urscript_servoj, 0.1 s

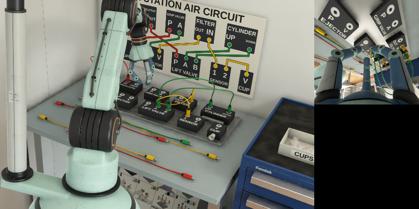R joints -10 35 74 -14 71 95, 546 43 131, -10 -22 -97, 19 -96 20, 29, tips 0 -22 146, 20 11 147, -20 12 147. Torso joints 261. Base. Camera -994 -445 934, 84 24 -49, 30 -95 6
servoj([-0.1714, 0.6054, 1.3001, -0.2455, 1.2348, 1.6583])
rq_move(203)
set_thumb([0.000, -0.022, 0.146])
set_index([0.020, 0.011, 0.147])
set_middle([-0.020, 0.012, 0.147])
set_torso([0.261])
set_base([0.000, 0.000, 0.0000])

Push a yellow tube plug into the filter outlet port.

servoj([-0.1450, 0.4986, 1.4976, 0.0480, 1.0892, 1.4246])
set_index([0.020, 0.011, 0.146])
set_middle([-0.020, 0.011, 0.147])
set_base([0.000, 0.000, 0.0001])
